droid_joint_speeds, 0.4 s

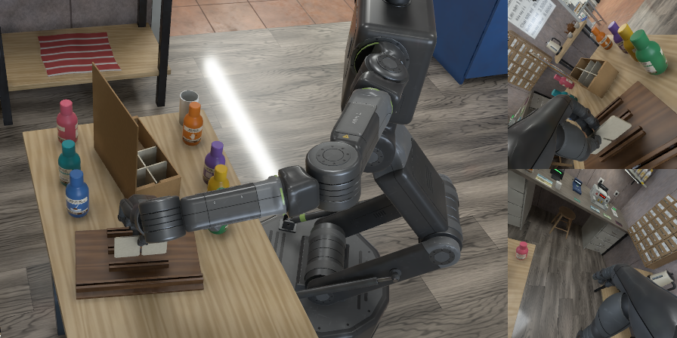R joints 118 19 -79 86 -102 96 -115, 517 -31 382, 0 0 -100, 100 0 0, 96, tips 15 -12 123, 21 106 124, 4 106 125, -13 107 122, -28 104 102. L joints 102 79 -113 59 143 -75 -105, 436 565 94, 19 -2 -98, -34 94 -9, 0, tips 15 -38 124, 24 -52 125, 6 -52 125, -9 -40 60, -21 -40 55. Torso joints 273. Base. Camera 238 1414 1117, 1 -73 -68, -98 -14 14

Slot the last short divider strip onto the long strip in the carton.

[0.00, 0.00, 0.00, -0.01, 0.00, 0.00, 0.00, 0.00, 0.000, 0.000, 0.000, 0.000, 0.000, 0.000, 0.000, 0.000, 0.000, 0.000, 0.000, 0.000, 0.000, 0.000, 0.000, 0.25, 0.36, 0.23, 1.00, -0.47, 0.16, 0.80, 1.00, 0.000, 0.000, 0.000, 0.000, 0.000, 0.000, 0.000, 0.000, 0.000, -0.002, -0.002, -0.004, 0.000, -0.002, -0.005, 0.000, 0.000, 0.000, 0.000]
